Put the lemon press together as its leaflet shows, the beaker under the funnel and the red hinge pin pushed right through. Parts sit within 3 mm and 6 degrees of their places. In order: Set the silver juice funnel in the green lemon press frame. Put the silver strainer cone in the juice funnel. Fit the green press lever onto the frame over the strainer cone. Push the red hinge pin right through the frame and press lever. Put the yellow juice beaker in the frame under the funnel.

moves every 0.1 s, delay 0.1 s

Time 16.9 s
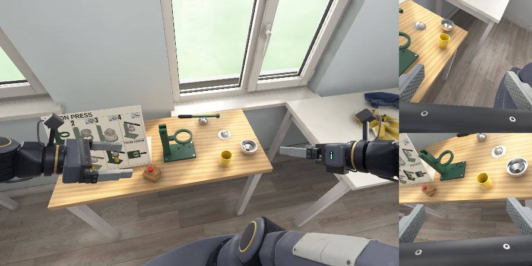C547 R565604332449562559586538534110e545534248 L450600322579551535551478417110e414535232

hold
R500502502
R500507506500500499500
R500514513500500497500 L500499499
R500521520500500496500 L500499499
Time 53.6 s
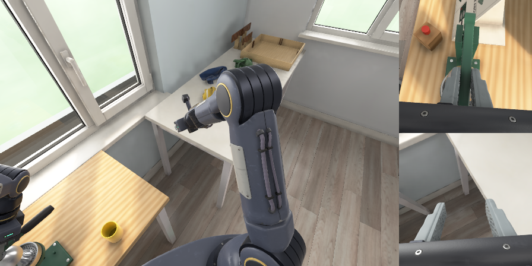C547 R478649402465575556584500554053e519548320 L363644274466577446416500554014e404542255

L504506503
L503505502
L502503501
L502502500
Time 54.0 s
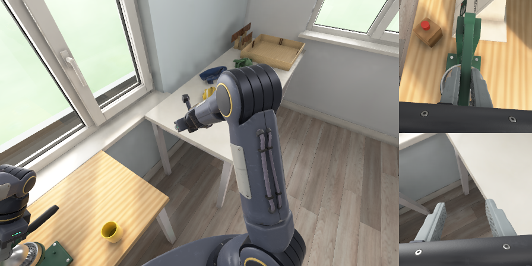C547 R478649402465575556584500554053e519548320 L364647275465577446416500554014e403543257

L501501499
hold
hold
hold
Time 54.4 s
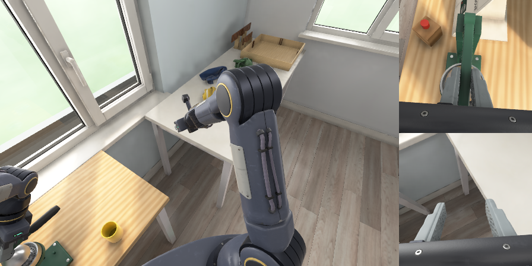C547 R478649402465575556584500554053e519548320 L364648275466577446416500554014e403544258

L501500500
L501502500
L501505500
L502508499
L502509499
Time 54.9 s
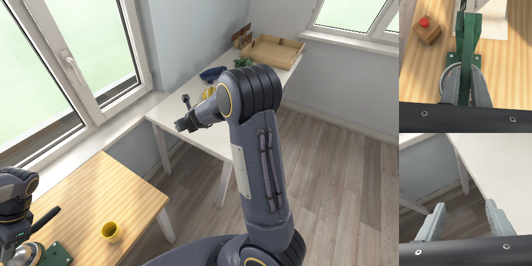C547 R478649402465575556584500554053e519548320 L364650275466577446416500554014e402545260

L501508499
L501506500
L501504499501500500522
hold
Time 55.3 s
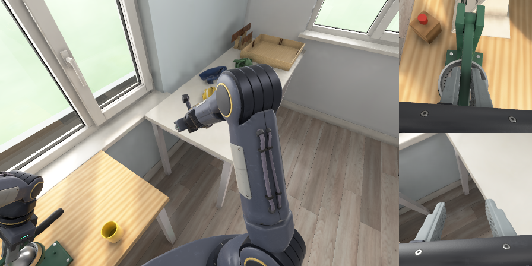C547 R478649402465575556584500554053e519548320 L364654275465577446416500554014e401546262

hold
L501500499500500500500
hold
hold
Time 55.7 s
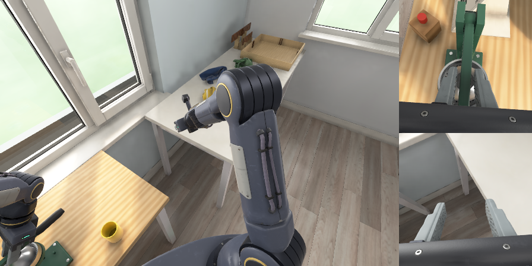C547 R478649402465575556584500554053e519548320 L364654275465577446416500554036e401546262

hold
hold
L501496500
L502491500
L503483500
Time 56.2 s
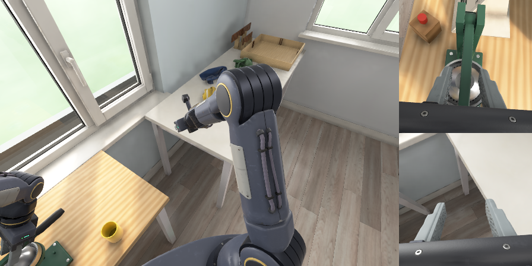C547 R478649402465575556584500554053e519548320 L365652275465577447416500554036e402545261

L503478498500500500516
L504476492
L504476483499499501500
L505481470498498501500
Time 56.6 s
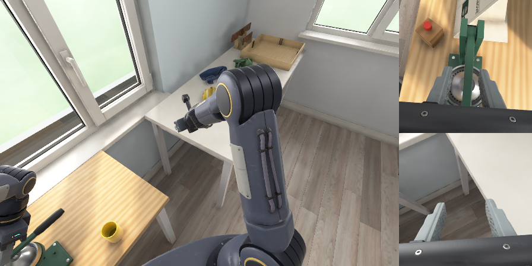C547 R478649402465575556584500554053e519548320 L366643272465577446416500554036e405541252

L505488460497498501500
L505494452497497502500
L505498450497497502500
L505503450497497502500
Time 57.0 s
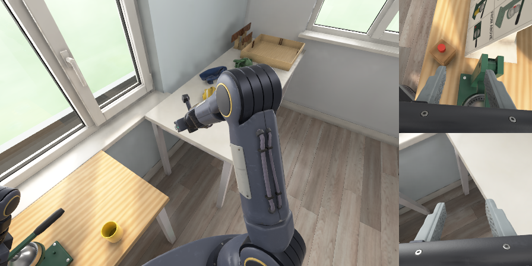C547 R478649402465575556584500554053e519548320 L368640252466574442414500551052e409537239

L504508455497498502500
L504517461496498501500
L503526470497497501500
L503537478497497502500
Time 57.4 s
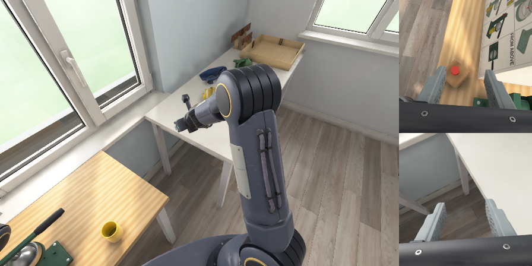C547 R478649402465575556584500554053e519548320 L369647236466570437412500548052e408538239

L503544483497498502500
L502543488497498501500
L502538490498498501500
L501529492499498501500
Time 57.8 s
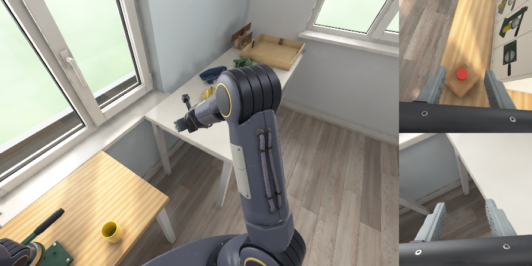C547 R478649402465575556584500554053e519548320 L370665230467566433410500545052e395549258

L501519494
L501511496
hold
L500500500
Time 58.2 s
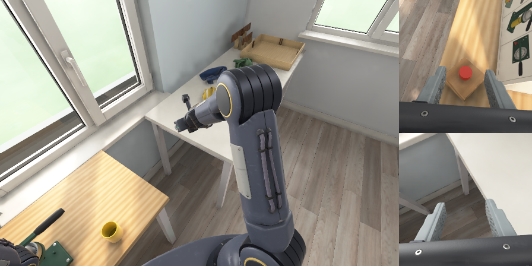C547 R478649402465575556584500554053e519548320 L370671228467566432410500544052e391554264

hold
hold
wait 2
L500503497500500501488
L499507495
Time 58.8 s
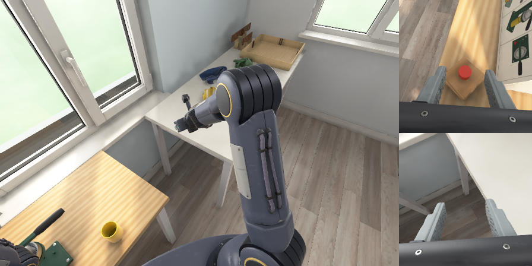C547 R478649402465575556584500554053e519548320 L369671229467566432410500544052e391555264

L498511493
L496514491
L496518490
L497519490
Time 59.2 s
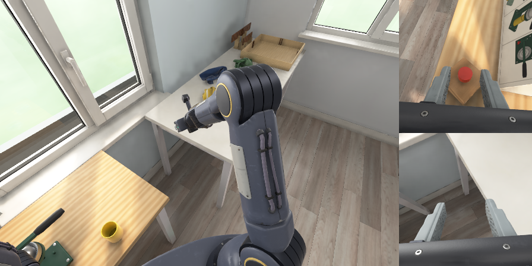C547 R478649402465575556584500554053e519548320 L368677225467566432410500544040e386561268

L498516493
L498511495500500500500
L499507497
L500505498
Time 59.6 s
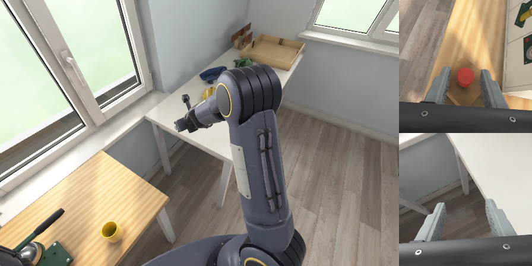C547 R478649402465575556584500554053e519548320 L366683223467565432410500544040e382567270

hold
hold
L501499500500500500460
hold
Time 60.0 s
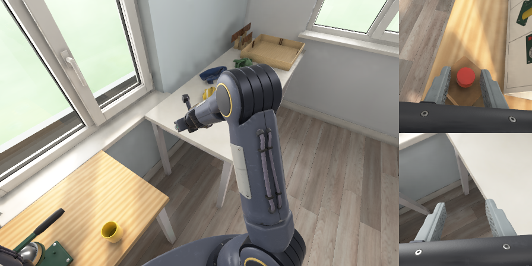C547 R478649402465575556584500554053e519548320 L366684223467566432410500544040e382568271

hold
hold
hold
hold
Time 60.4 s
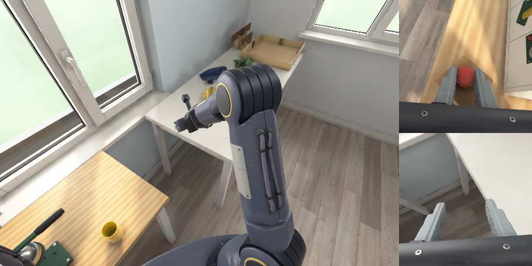C547 R478649402465575556584500554053e519548320 L366684223467566432410500544022e382568271

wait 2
L501495499
L501491499
L501484499
L501477499
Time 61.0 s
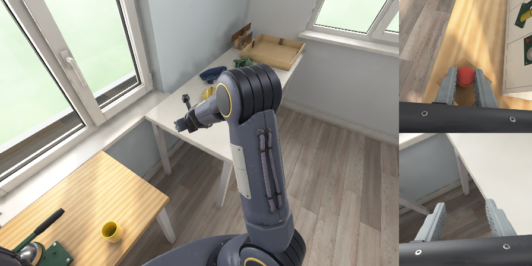C547 R478649402465575556584500554053e519548320 L366681223467566432410500544022e384564268

L501471499
L501469499501499500500
L502471500504496500500
L502475501507493499500
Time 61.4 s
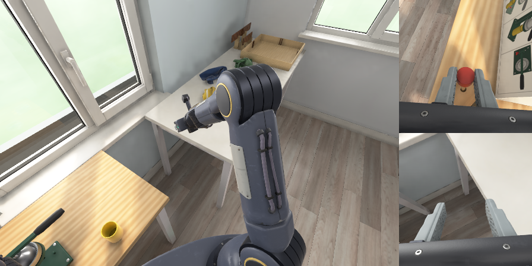C547 R478649402465575556584500554053e519548320 L367668223469568433409499542022e392551258

L504481502512489499500
L505487504516486498500
L505492505519482497500
L505495506522479497500
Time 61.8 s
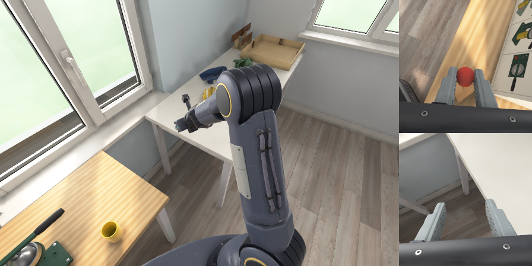C547 R478649402465575556584500554053e519548320 L368662225484582445402495521022e402541241

L505496507524479497500
L506495508523479497500
L505494508523479497500
L504493509523479497500
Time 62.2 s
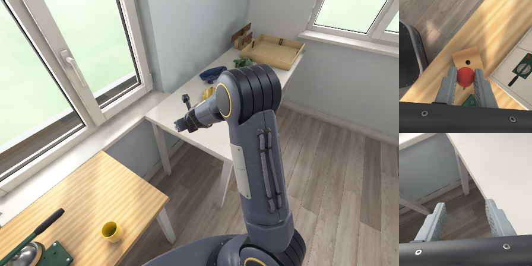C547 R478649402465575556584500554053e519548320 L370660228501597474401498488022e410538230

L505493509523479497500
L505494510524479497500
L504494510524480497500
L503494511524479497500
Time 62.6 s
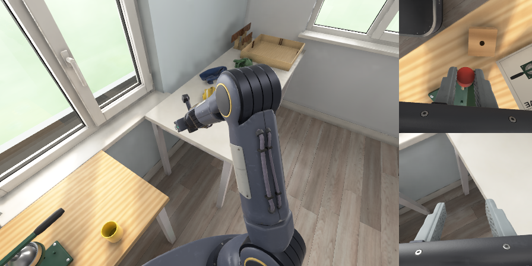C547 R478649402465575556584500554053e519548320 L372658232508599511409512459022e413536227

L503496512523479497500
L504497512523479497500
L504496512523479497500
L503496512523479498500
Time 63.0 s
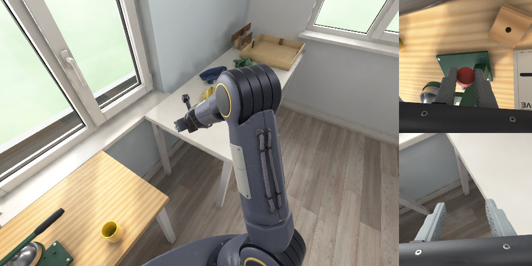C547 R478649403465575556584500554053e519548320 L373656238503589545427533440022e409538228

L502496512524479498500
L501496511524479497500
L500495510522480497500
L500495509520482498500
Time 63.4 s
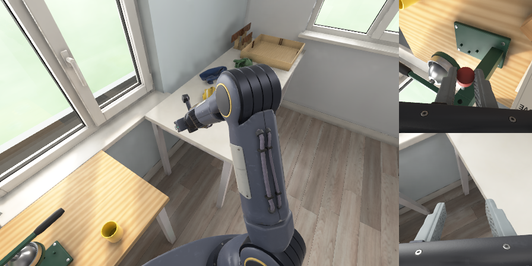C547 R478649403465575556584500554053e519548320 L373655243488569572448557436022e399543227

L500496507517485499500
L500497505512489499500
L500498503507494499500
L500499502504497499500
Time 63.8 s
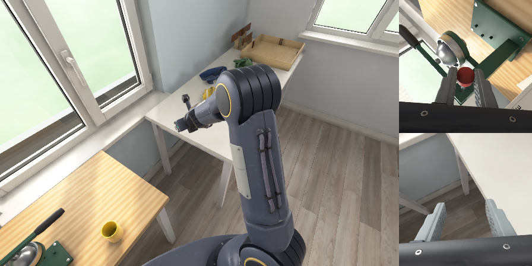C547 R478649403465575556584500554053e519548320 L372654245476555580460570440022e392549225

hold
hold
L501499500
hold
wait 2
